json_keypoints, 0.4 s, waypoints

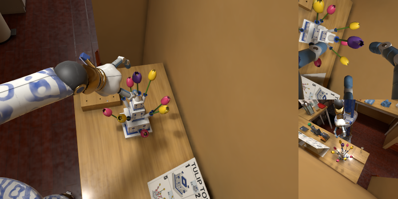R 539 353 1201, 52 42 -74, 85 -16 50, 82, tips 0 -49 147, 42 24 147, -42 25 147. Base. Camera 477 -60 1794, 19 48 -86, 97 -22 9
{"arm": {"points": [476.9, 303.2, 1290.3, 496.2, 361.5, 1175.3, 582.5, 345.0, 1226.4], "thumb": [0.0, -49.0, 146.6], "index": [41.9, 24.0, 147.0], "middle": [-42.5, 24.8, 147.0]}, "base": [0.0, 0.0, 0.000]}

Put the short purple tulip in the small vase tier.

{"arm": {"points": [449.7, 283.8, 1302.2, 452.3, 344.9, 1177.5, 571.3, 321.4, 1246.8], "thumb": [0.0, -67.0, 146.6], "index": [58.9, 34.0, 147.0], "middle": [-59.5, 33.8, 147.0]}, "base": [0.0, -0.1, 0.000]}
